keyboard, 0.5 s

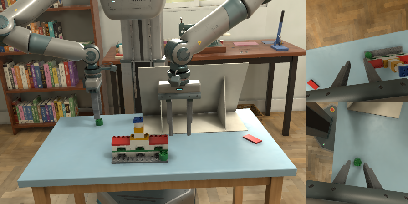R -260 507 1217, 0 100 0, 1 0 -100, 46. L 66 449 901, 0 100 0, -100 0 4, 46. Base. Camera 557, -2 36 93, 100 5 0

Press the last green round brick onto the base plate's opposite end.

R> d1 f20 s2 q2
